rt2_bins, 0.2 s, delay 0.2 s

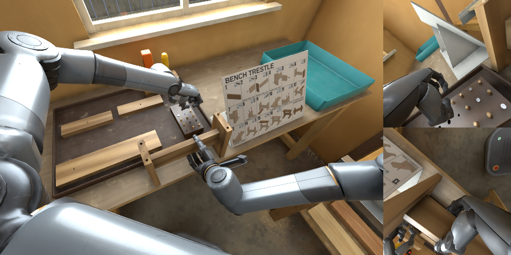R 442 100 945, 74 67 -1, 0 -1 -100, 63, tips 17 5 124, 27 85 125, 6 85 125, -16 85 121. L 642 180 919, 1 -1 -100, -68 74 -1, 2, tips 18 -33 106, 25 -59 107, 6 -44 74, -13 -40 66. Base. Camera 121 20 1498, 57 17 -80, 29 -96 0

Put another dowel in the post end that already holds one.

0 128 128 128 128 128 128 126 128 128 128 128 128 128 128 128 128 128 128 128 128 128 128 128 127 127 236 128 128 128 128 128 128 128 128 128 128 128 128 128 128 128
